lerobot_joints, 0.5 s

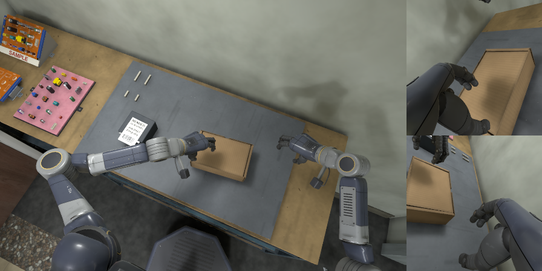R joints 54 74 -70 73 103 -72 -49, 569 -227 1066, 8 15 -99, 47 87 17, 57, tips 15 11 125, 23 83 126, 6 83 125, -10 40 66, -21 39 60. L joints 51 76 -95 107 62 -44 24, 491 69 1007, 7 -16 -98, -76 63 -16, 62, tips 15 -8 125, 23 -85 125, 6 -86 125, -10 -40 66, -21 -39 60. Torso joints 645. Base. Camera 194 -28 1949, 36 12 -93, 32 -95 0
{"right_j1.pos": 53.8, "right_j2.pos": 73.5, "right_j3.pos": -69.7, "right_j4.pos": 73.5, "right_j5.pos": 102.5, "right_j6.pos": -71.8, "right_j7.pos": -49.2, "right_grip.pos": 59, "right_thumb_x.pos": 15.1, "right_thumb_y.pos": 10.8, "right_thumb_z.pos": 124.7, "right_index_x.pos": 23.4, "right_index_y.pos": 82.8, "right_index_z.pos": 125.6, "right_middle_x.pos": 5.8, "right_middle_y.pos": 82.6, "right_middle_z.pos": 124.7, "right_ring_x.pos": -9.7, "right_ring_y.pos": 40.1, "right_ring_z.pos": 66.1, "right_little_x.pos": -21.5, "right_little_y.pos": 39.5, "right_little_z.pos": 59.5, "left_j1.pos": 50.7, "left_j2.pos": 75.6, "left_j3.pos": -95.3, "left_j4.pos": 106.8, "left_j5.pos": 61.7, "left_j6.pos": -44.3, "left_j7.pos": 24.3, "left_grip.pos": 65, "left_thumb_x.pos": 14.9, "left_thumb_y.pos": -8.5, "left_thumb_z.pos": 124.6, "left_index_x.pos": 23.5, "left_index_y.pos": -84.8, "left_index_z.pos": 125.5, "left_middle_x.pos": 6.4, "left_middle_y.pos": -86.4, "left_middle_z.pos": 125.4, "left_ring_x.pos": -9.5, "left_ring_y.pos": -40.4, "left_ring_z.pos": 65.8, "left_little_x.pos": -21.0, "left_little_y.pos": -39.4, "left_little_z.pos": 59.9, "t1.pos": 644.6, "forward.pos": 0.0, "left.pos": 0.0, "turn_left.pos": 0.0}

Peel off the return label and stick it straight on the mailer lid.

{"right_j1.pos": 53.7, "right_j2.pos": 73.5, "right_j3.pos": -69.7, "right_j4.pos": 73.3, "right_j5.pos": 102.5, "right_j6.pos": -71.7, "right_j7.pos": -49.3, "right_grip.pos": 59, "right_thumb_x.pos": 15.4, "right_thumb_y.pos": 10.0, "right_thumb_z.pos": 124.8, "right_index_x.pos": 24.2, "right_index_y.pos": 82.5, "right_index_z.pos": 125.8, "right_middle_x.pos": 5.8, "right_middle_y.pos": 82.7, "right_middle_z.pos": 124.8, "right_ring_x.pos": -9.7, "right_ring_y.pos": 40.0, "right_ring_z.pos": 66.1, "right_little_x.pos": -21.3, "right_little_y.pos": 38.8, "right_little_z.pos": 59.6, "left_j1.pos": 65.8, "left_j2.pos": 80.4, "left_j3.pos": -89.2, "left_j4.pos": 113.3, "left_j5.pos": 63.6, "left_j6.pos": -45.8, "left_j7.pos": 23.5, "left_grip.pos": 54, "left_thumb_x.pos": 14.9, "left_thumb_y.pos": -13.0, "left_thumb_z.pos": 124.6, "left_index_x.pos": 23.5, "left_index_y.pos": -80.4, "left_index_z.pos": 125.4, "left_middle_x.pos": 6.4, "left_middle_y.pos": -80.0, "left_middle_z.pos": 124.9, "left_ring_x.pos": -10.5, "left_ring_y.pos": -40.4, "left_ring_z.pos": 65.9, "left_little_x.pos": -21.0, "left_little_y.pos": -38.4, "left_little_z.pos": 59.9, "t1.pos": 644.7, "forward.pos": 0.0, "left.pos": 0.1, "turn_left.pos": 0.0}
